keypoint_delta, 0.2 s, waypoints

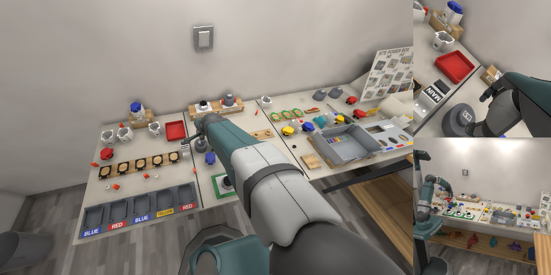R -29 529 377, 0 100 0, -28 0 96, 30, tips 15 16 124, 16 78 126, 6 44 74. Base. Head 76 55. Camera 633, 0 82 57, 100 0 0

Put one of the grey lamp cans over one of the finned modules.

R500537499499500504502500495t500500500i500500500m500500500 B500500500 E497499
